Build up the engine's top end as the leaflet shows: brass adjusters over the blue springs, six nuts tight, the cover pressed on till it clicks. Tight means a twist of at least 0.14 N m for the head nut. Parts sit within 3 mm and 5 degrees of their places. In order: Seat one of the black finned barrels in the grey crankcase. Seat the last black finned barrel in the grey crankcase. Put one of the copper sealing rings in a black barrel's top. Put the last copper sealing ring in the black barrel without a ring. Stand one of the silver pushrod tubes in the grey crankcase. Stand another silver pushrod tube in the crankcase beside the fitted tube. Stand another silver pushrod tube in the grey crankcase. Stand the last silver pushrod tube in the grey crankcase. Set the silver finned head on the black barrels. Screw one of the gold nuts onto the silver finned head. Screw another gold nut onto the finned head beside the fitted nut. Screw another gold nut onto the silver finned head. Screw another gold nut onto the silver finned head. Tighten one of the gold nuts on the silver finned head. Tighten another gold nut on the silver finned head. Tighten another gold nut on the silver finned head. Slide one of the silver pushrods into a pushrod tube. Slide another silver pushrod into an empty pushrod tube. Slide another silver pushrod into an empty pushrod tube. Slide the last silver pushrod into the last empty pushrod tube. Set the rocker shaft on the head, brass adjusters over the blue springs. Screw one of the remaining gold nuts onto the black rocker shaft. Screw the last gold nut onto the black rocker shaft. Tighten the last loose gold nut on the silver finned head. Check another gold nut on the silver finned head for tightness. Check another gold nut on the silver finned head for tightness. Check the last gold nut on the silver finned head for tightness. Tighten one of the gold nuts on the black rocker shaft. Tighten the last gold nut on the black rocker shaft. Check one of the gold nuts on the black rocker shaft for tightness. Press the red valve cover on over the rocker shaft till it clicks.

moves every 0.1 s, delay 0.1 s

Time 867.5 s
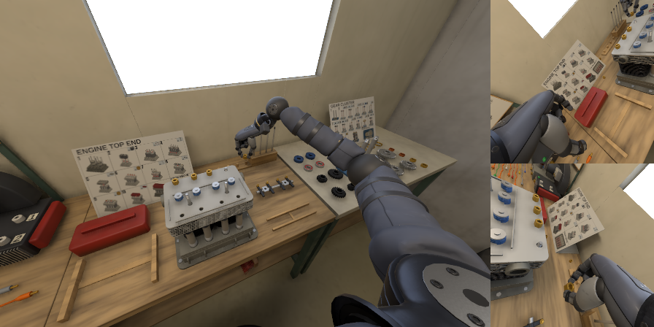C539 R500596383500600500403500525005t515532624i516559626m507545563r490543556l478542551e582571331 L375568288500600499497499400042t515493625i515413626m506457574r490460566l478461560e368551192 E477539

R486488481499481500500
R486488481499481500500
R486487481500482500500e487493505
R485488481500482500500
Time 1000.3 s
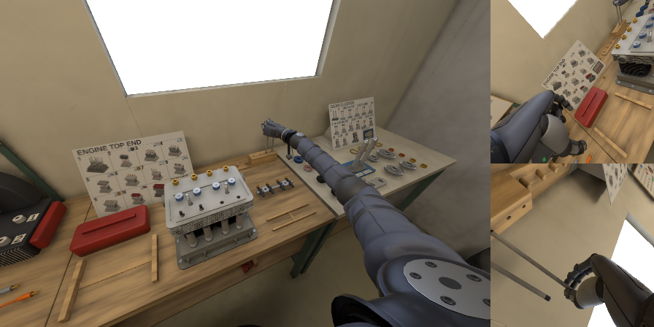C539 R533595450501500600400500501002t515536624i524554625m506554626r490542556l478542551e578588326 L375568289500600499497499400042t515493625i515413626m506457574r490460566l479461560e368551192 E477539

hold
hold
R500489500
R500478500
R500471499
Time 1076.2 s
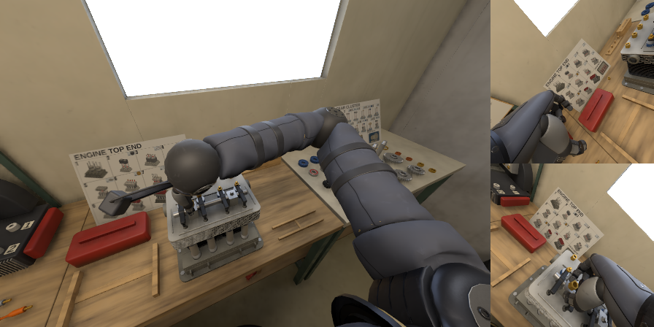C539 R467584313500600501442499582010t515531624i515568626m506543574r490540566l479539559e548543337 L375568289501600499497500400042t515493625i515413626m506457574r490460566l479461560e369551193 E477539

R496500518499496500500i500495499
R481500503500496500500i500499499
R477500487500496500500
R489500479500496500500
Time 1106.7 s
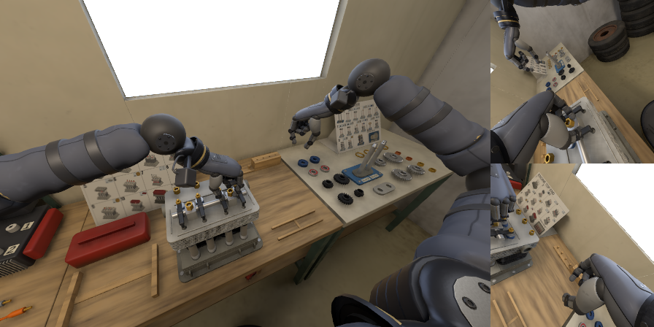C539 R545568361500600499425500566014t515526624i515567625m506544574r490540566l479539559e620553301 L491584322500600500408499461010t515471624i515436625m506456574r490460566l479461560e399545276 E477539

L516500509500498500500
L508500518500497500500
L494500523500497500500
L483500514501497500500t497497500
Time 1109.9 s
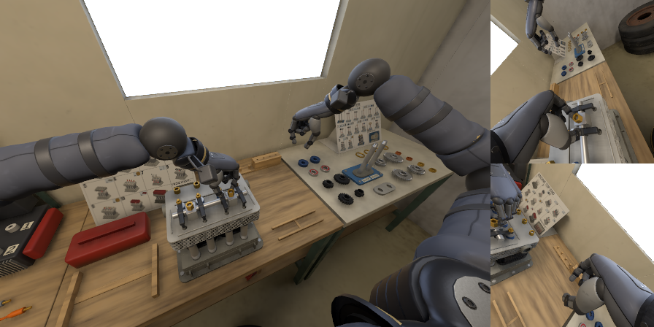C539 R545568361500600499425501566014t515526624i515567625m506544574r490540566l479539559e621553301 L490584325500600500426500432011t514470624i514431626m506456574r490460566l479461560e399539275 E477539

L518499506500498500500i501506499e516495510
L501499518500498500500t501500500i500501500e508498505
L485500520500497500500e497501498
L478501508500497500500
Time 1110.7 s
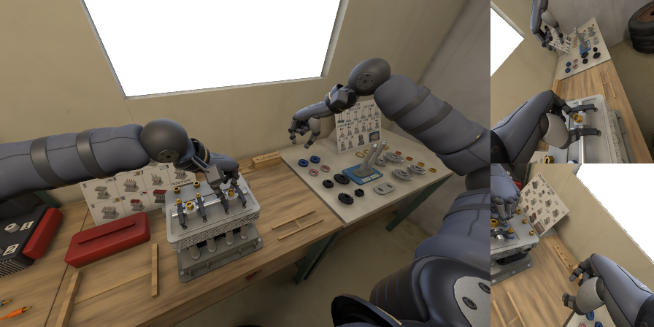C539 R545568361500600499425501566014t515526624i515567625m506544574r490540566l479539559e621553301 L490584325500600500432500426012t514470624i514431626m506456574r490460566l479461560e399537274 E477539

L518500507500498500500i501506499
L500500518500497500500t501500500
L483500518500497500500i500501500
L477500506500497500500e487499491
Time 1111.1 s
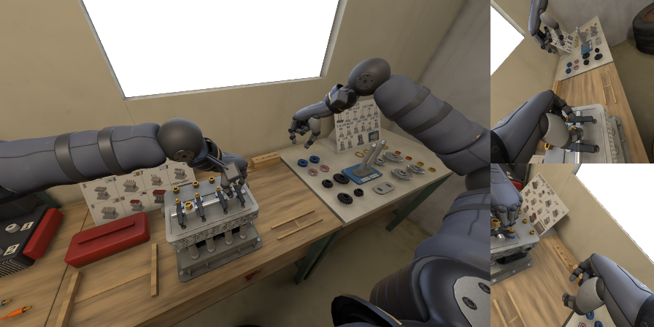C539 R545567361500600499425500566014t515526624i515567625m506544574r490540566l479539559e619553302 L494584328500600499435499424011t521472625i515436626m506456574r490460566l479461560e403536278 E477539

L480501493500497500500t491496499
L499501483500497500500t495496499
L517500482500497500500t499499500
L524500493500498500500
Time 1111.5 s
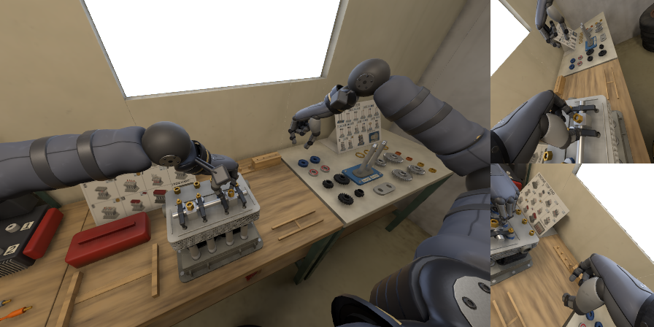C539 R545568361500600499425501566014t515526624i515567625m506544574r490540566l479539559e621553301 L490584324500600500439500421011t514470624i514431627m506456574r490460566l479461560e400535274 E477539

L517500508500498501500i501506498
L498499518500497500500i500501499
L481500517500497500500
L476500504500497500500e486499490
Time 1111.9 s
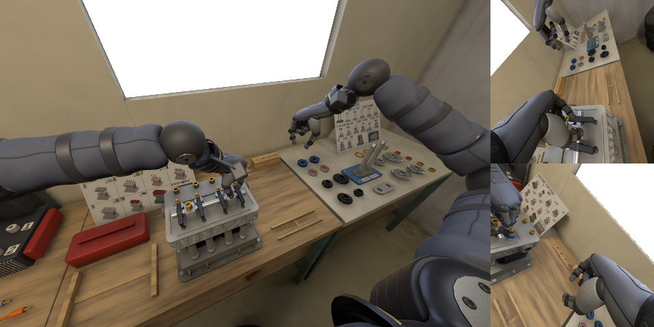C539 R545568361500600499425500566014t515526624i515567625m506544574r490540566l479539559e619553302 L493584328500600499442499419011t521473625i515436625m506456574r490460566l479461560e404535278 E477539

L481501492500497500500t490497499
L501500484500498499500t494497498
L518500484500498500500t499499499
L524500495500498500500i500502500
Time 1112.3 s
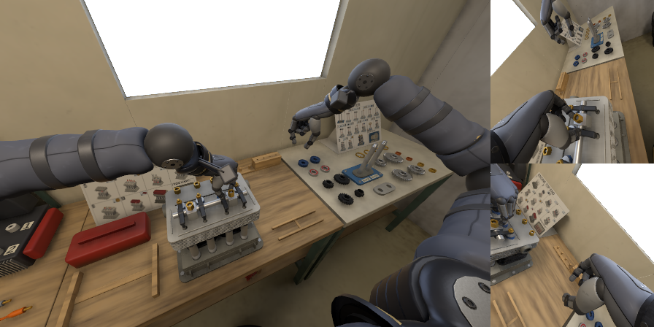C539 R546568361500600499425501566014t515526624i515567625m506544574r490540566l479539559e621553301 L490584325500600500446500416011t514470624i514431626m506456574r490460566l479461560e401534275 E477539

L517499509500497501500t501501501i500506500
L497499517500497501500i500502500
L481500517500498500500
L481500512
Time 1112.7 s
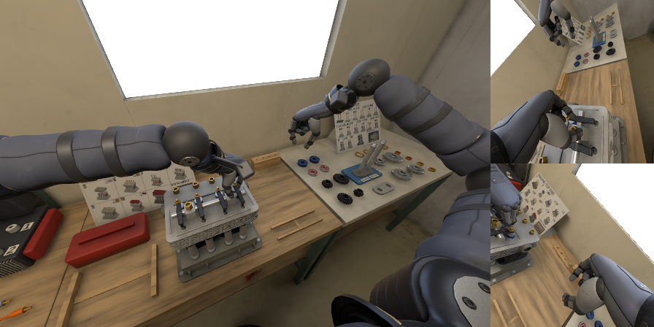C539 R545568361500600499425500566014t515526624i515567625m506544574r490540566l479539559e619553301 L494584327499600499448499414010t517472625i515436626m506456574r490460566l479461560e405533279 E477539

L488501507t491497499
Lt487495499
Lt492492498
L501500500500500500500
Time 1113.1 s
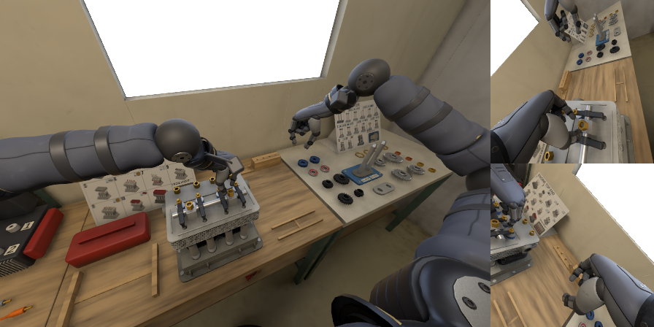C539 R545568361500600499425500566014t515526624i515567625m506544574r490540566l479539559e620553301 L490584330500600499450499414010t514471625i515436625m506456574r490460566l479461560e403534277 E477539

Lt501500500
L498499494500499500500
L492500486500498500500e491495492
L497500482500498500500t502501500e494492493
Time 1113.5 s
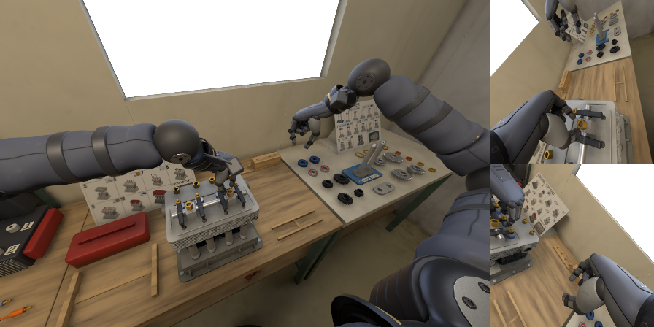C539 R545568361500600499425500566014t515526624i515567625m506544574r490540566l479539559e620553301 L489584329500600499450499413008t514470624i515436625m506456574r490460566l479461560e402534277 E477539

L513499482500497500500
L522500492500497500500
L523501504500498500500
L506500515500497500500i501504499
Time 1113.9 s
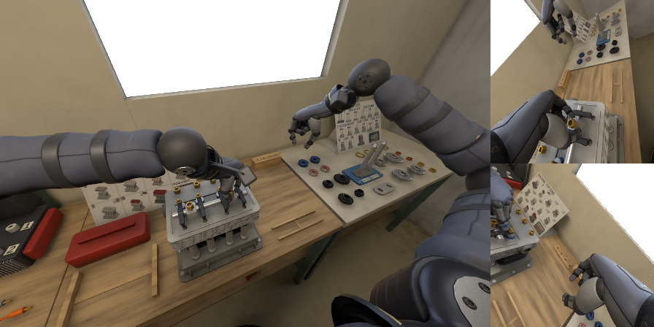C539 R545568361500600499425500566014t515526624i515567625m506544574r490540566l479539559e620553301 L494584324500600500454500411010t515471624i515435626m506456574r490460566l479461560e405531277 E477539

L485500517500497500500i500501500
L475500508500498500500
L478500494500497500500t494497500
L493500486500497500500t492494499
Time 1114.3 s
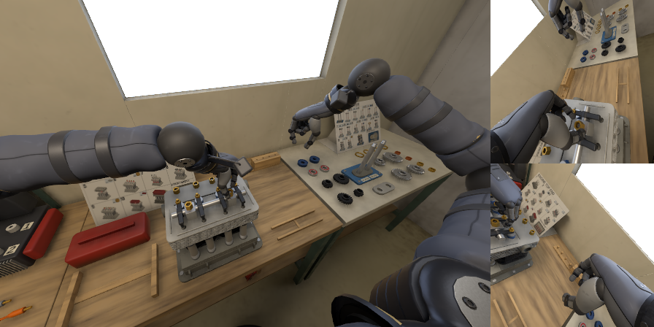C539 R545568361500600499425500566014t515526624i515567625m506544574r490540566l479539559e620553302 L489584328500600500458499409012t518473625i515436626m506456574r490460566l479461560e404532277 E477539

L515500484500497500500t498498500e509491503
L524500493e519491509
L522500505500498500500t501501500
L504499515500497500500
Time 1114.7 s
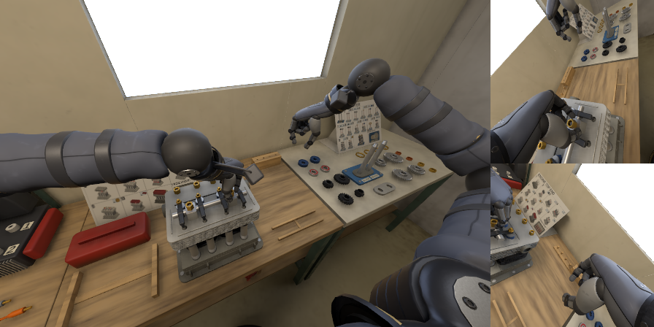C539 R545568361500600499425500566014t515526624i515567625m506544574r490540566l479539559e620553301 L494584324500600499461499408009t514470625i515435626m506456574r490460566l479461560e406530277 E477539

L483500516500497500500
L475501506500497500500
L479500492500497500500t495497499
L495499485500497500500t493494499
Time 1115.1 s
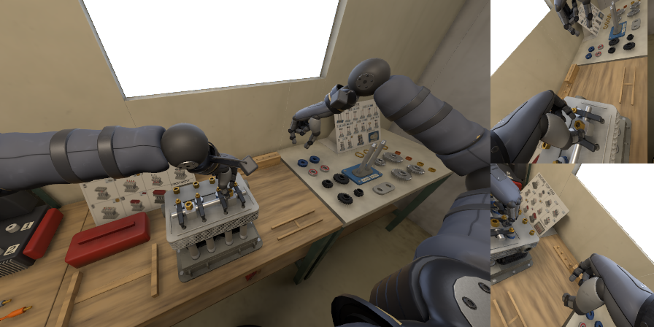C539 R545568361500600499425500566014t515526624i515567625m506544574r490540566l479539559e620553302 L489584328500600499466499406012t517473625i515436626m506456574r490460566l479461560e405531278 E477539

L516499485500498500500t499498500
L525500495500498500500
L521501507500498500500
L502500516500497501500
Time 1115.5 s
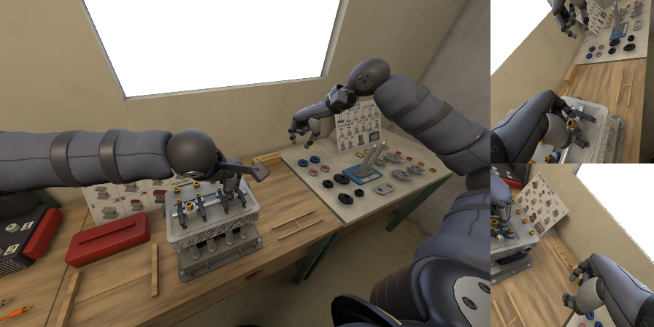C539 R545568361500600499425500566014t515526624i515567625m506544574r490540566l479539559e620553301 L495584324500600499469500405009t515470625i515435626m506456574r490460566l479461560e407529278 E477539

L482500514500497500500e492500495
L475500503500497499500e484499490
L480500490501497500500t495497499
L497500485500497500500t495495499
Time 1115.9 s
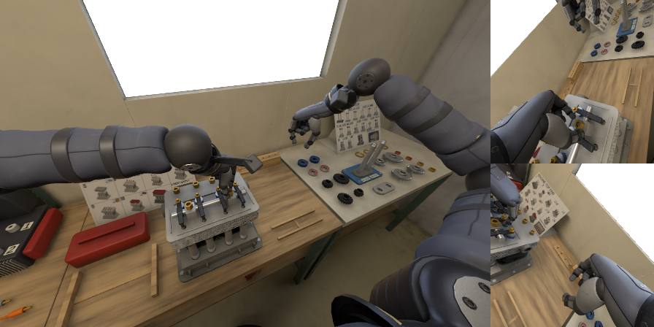C539 R545567361500600499425500566014t515526624i515567625m506544574r490540566l479539559e620553302 L489584328500600499474500403011t517472625i515436626m506456574r490460566l479461560e407529278 E477539

L518500487500497500500t499499500
L521499496
L508500504
L495499508t500504500i500500499
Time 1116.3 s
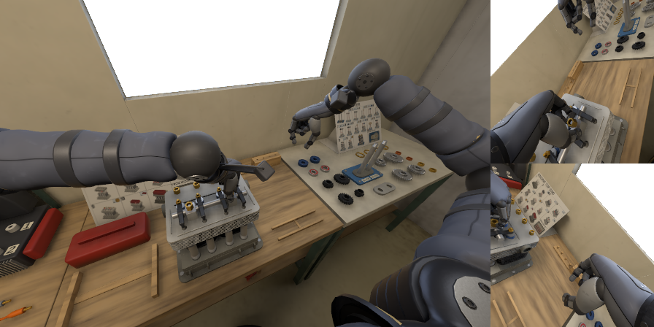C539 R545568361500600499425500566014t515526624i515567625m506544574r490540566l479539559e620553301 L493584324500600500477500403010t515470625i515435626m506456574r490460566l479461560e409528278 E477539

L493499505i500497500
Li500497500
L500500500
hold
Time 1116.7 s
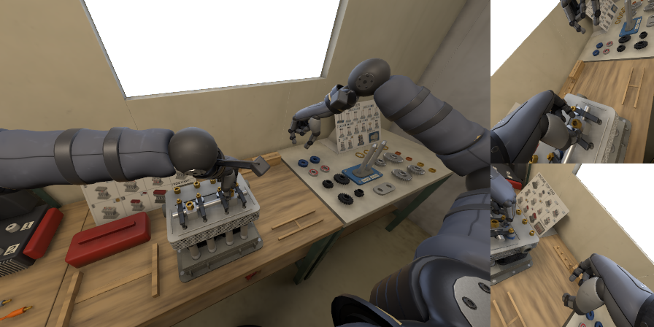C539 R545568361500600499425500566014t515526624i515567625m506544574r490540566l479539559e621553301 L492584326500600500477500403014t514474625i515433626m506456574r490460566l479461560e409529278 E477539

hold
hold
L499500500
hold
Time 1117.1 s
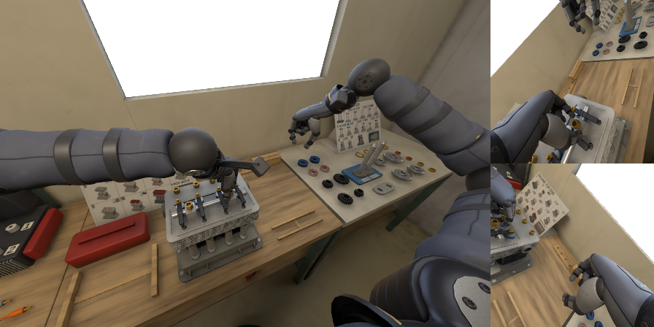C539 R545568361500600499425500566014t515526624i515567625m506544574r490540566l479539559e620553301 L492584326500600500477500403015t514474625i515433626m506456574r490460566l479461560e408529278 E477539

hold
R490503498501494500500 L497489499
R478507496501487500500 L491479497500499500500
R472509496500484500500 L472482491500498500500e478490481
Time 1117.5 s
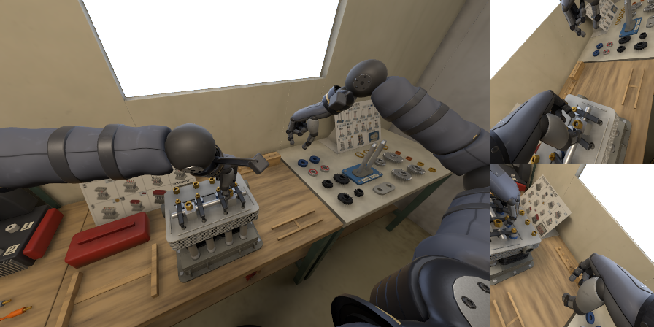C539 R542569361500600500421500562014t515526624i515567625m506544574r490540566l479539559e619553302 L491581326500600500477500403015t514474625i515433626m506456574r490460566l479461560e407528278 E477539

R472509496500484500500 L455491485500498500500e463496471
R472509495500484500500 L446495483500498500500e457502464
R472508495500484500500 L445495482500497500500e458506461
R473508496500484500500 L446495482499497500500e460509458
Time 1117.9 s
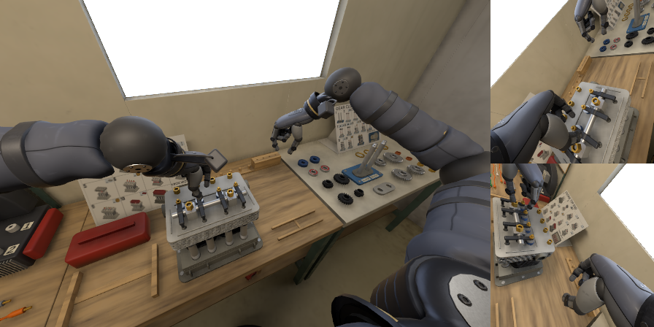C539 R531573359500600500409500541014t515526624i515567625m506544574r490540566l479539559e615554309 L472577320500600500481500402015t514474625i515433626m506456574r490460566l479461560e394526266 E477539

R473509496500483500500 L447495483499498500500e464509455
R474510496500483500500 L447495483499498501500e468510453
R473509495500484501500t501499500i500501500 L446495483500497501500e472511451
R473509495500484501500 L447495482500497500500e476513450
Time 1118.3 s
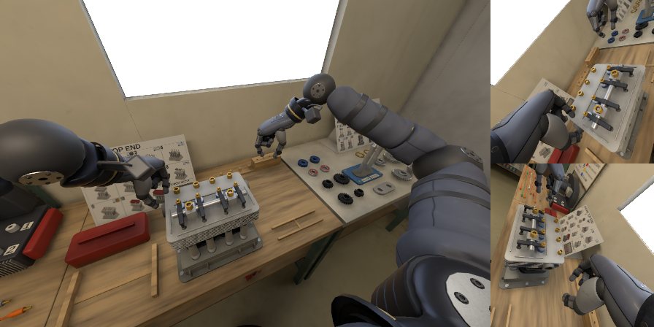C539 R519577357500600500401500517014t515526624i515567625m506544574r490540566l479539559e607555316 L449574312500600500484500401015t514474625i515433626m506456574r490460566l479461560e378530247 E477539

R473508495500484500500t500499500 L447495482500497500500e480514449
R473509496501484500500e479501516 L447495483
R473509496501484500500 L446495484499498500500
R474508496500484500500 L446495483499497500500
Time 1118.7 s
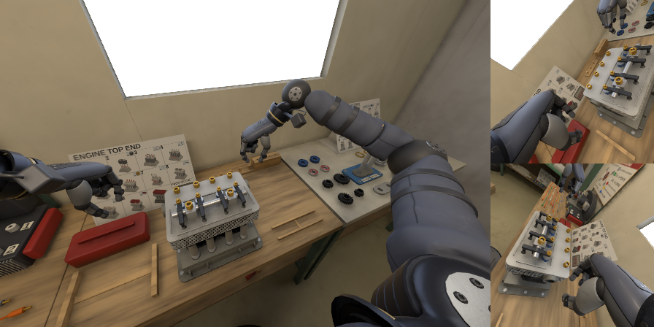C539 R507580355500600500400500492016t515525624i516568625m506544574r490540566l479539559e598556324 L426572305500600500488500401015t514474625i515433626m506456574r490460566l479461560e369536224 E477539

R473509495500484500500t500501500 L447495483500497501500
R473510495500484500500t500505499i500496499m500500498r500500499l500500499 L447495483500497501500
R474510496500484500500t500502500i500499500m500500499l501500500 L447495483499497500500e501509465
R477512496500485500500t500498501i499502501m500500501r499500500 L446495483500497500500
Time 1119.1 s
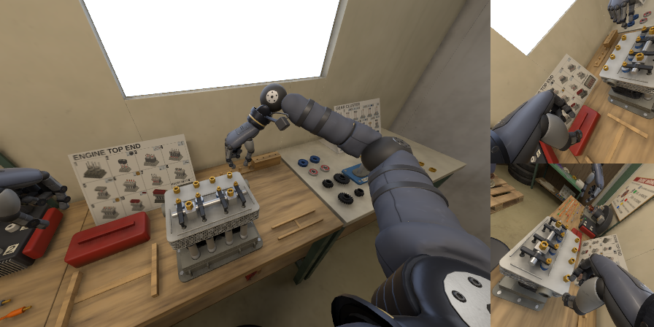C539 R495584353500600500405500468012t515528624i516566624m506544573r490540566l478539559e586558330 L402570297500600500493500400015t514474625i515433626m506456574r490460566l479461560e366544206 E477539

R480515497500488501500t500497501m500500501r500500501l500500501 L447495483
R489517498500493500500 L450496484500498500500
R496516500 L456495486499497501500
R500510500 L474497491
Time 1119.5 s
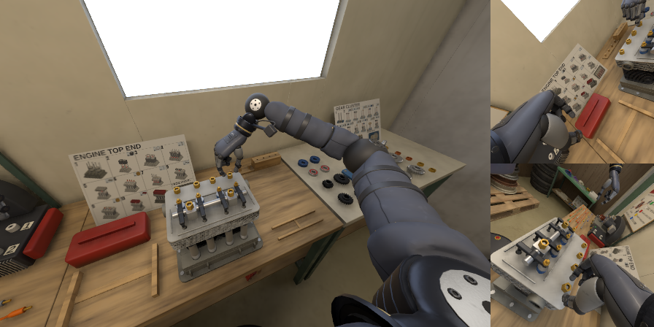C539 R489591352500600500411500455016t515525625i515569626m506543574r490540566l478539560e578562334 L380568290501600500496500400015t514474625i515433626m506456574r490460566l479461560e368549193 E477539

R501504500500500501500 L492499497
L500499500500500500500
hold
hold
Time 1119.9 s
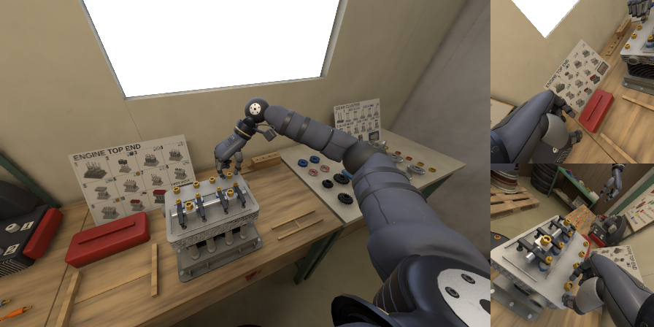C539 R488593352499600500411500455016t515525625i515569626m506543574r490540566l478539560e577563333 L375568288500600500497500400015t514474625i515433626m506456574r490460566l479461560e368549191 E477539

hold
hold
hold
R500499500500506500500i500499500
R500499500500512500500t500501500
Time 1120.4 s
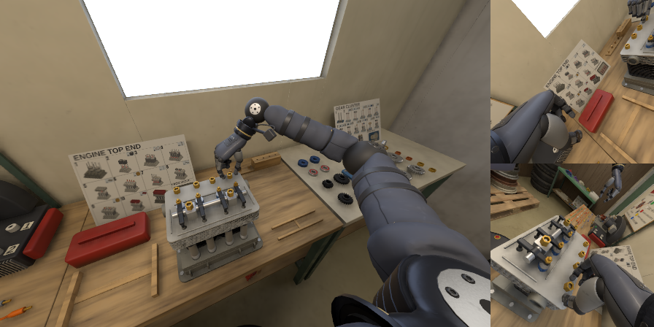C539 R488593352500600500410500456016t515525625i515569626m506543574r490540566l478539560e578563333 L375568288500600500497500400015t514474625i515433626m506456574r490460566l479461560e368549191 E477539

R501499500500514499500
R501499499500513499500 L501500500
R500499500500509500500
R500500500
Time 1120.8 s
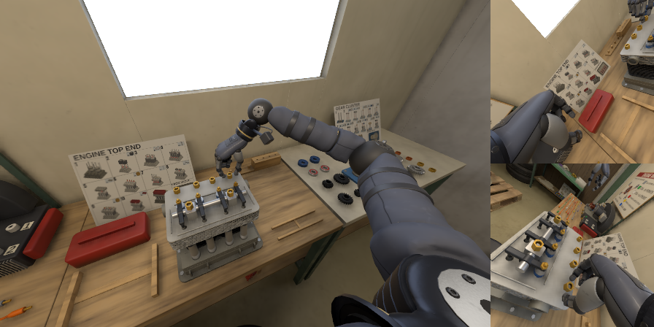C539 R489592352501600500404501474015t515526625i515568626m506543574r490540566l478539560e581562332 L375568289500600500497500400015t514474625i515433626m506456574r490460566l479461560e368549191 E477539

hold
Rt500505500i500495500
Rt500506500i500494500
Rt500505500i500494500
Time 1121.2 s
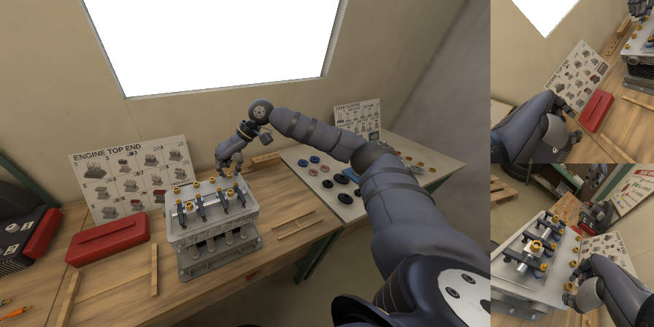C539 R489593352500600500403500475011t515529625i515566626m506543574r490540566l478539560e582562332 L376568289500600500497500400015t514474625i515433626m506456574r490460566l479461560e368549191 E477539

Rt500505500i501494500
Rt500505500i500498500
Rt500505500
Rt501516494i503482493m500500499r500500498l500500499
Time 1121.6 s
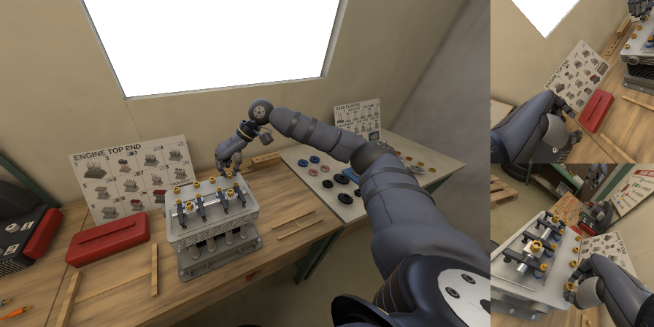C539 R489592352500600500403500475005t515533625i515563626m506543574r490540566l478539560e582562332 L376568289500600500497500400015t514474625i515433626m506456574r490460566l479461560e368549191 E477539

Rt504531485i507466483m500500497r500500497l501500497
Rt506542475i510456473
Rt506541476m500500497r500500497l501501497
Rm500500497r500500497
Rm500500497r500500497l500500498
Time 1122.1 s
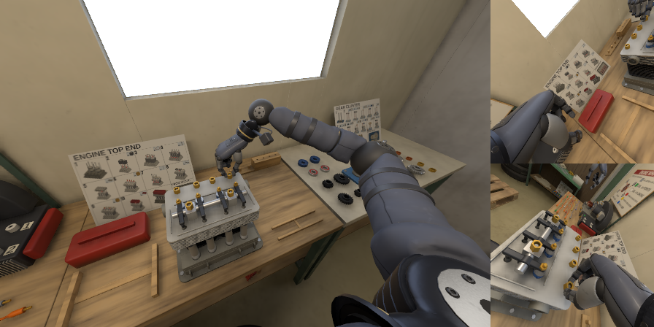C539 R489593352500600500403500475001t516536624i515561625m506544571r490540563l479540557e582562332 L376568289500600500497500400015t514474625i515433626m506456574r490460566l479461560e368549191 E477539

Rm500500497r500500497l500500498
hold
Rm500500497r500501497l500501498
hold
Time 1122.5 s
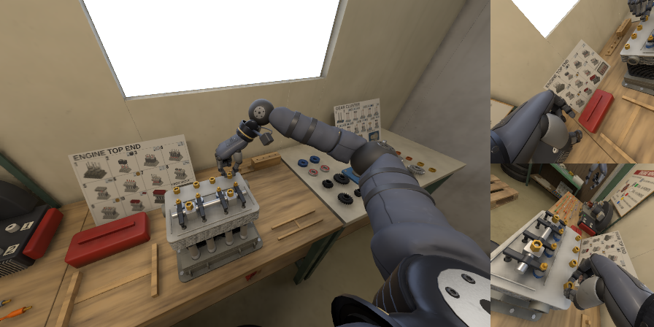C539 R489593352500600500403500475001t516536624i515561625m506544567r490540559l479540554e582563332 L375568289500600500497500400015t514474625i515433626m506456574r490460566l479461560e368549191 E477539

Rt505540477m500500497l500501498
Rm500500497r499501498
hold
R499499499
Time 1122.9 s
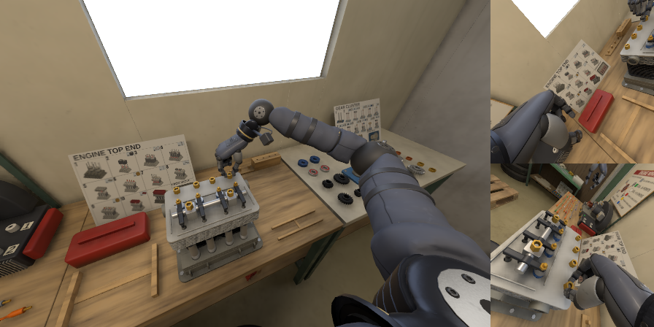C539 R489593352500600500403500475001t516536624i515561625m507544564r490542557l478541552e582563332 L375568289500600500497500400015t514474625i515433626m506456574r490460566l479461560e368549191 E477539

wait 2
R499499499500506500500
R500499499500512500500
R500499499500515500500e508494497
R499499500500515500500
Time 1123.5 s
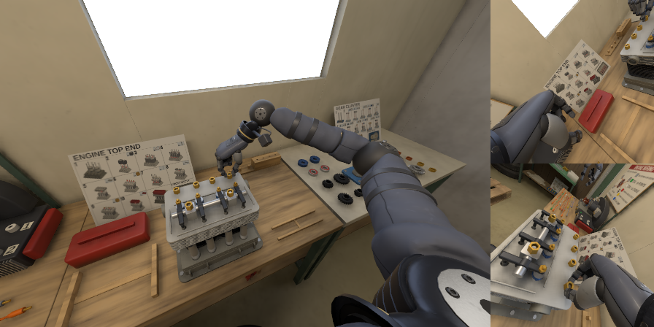C539 R489593352500600500401500483001t515536624i515561625m507544563r490542556l478541551e583562331 L375568289500600500497500400015t514474625i515433626m506456574r490460566l479461560e368549191 E477539

R499499500501515500500
R499499500501515500500
R499499500500516500500
R499499500500515500500
